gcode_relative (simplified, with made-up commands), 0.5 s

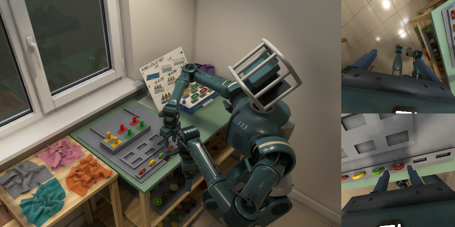R 396 -181 72, 0 0 -100, -71 -70 0, 49. L 362 205 249, 0 0 -100, 0 -100 0, 110. Base. Camera 485 976 1136, -6 -80 -60, -100 7 0

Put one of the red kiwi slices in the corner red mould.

T1 G91 G1 X-0.3 Y0.1 Z-34.9
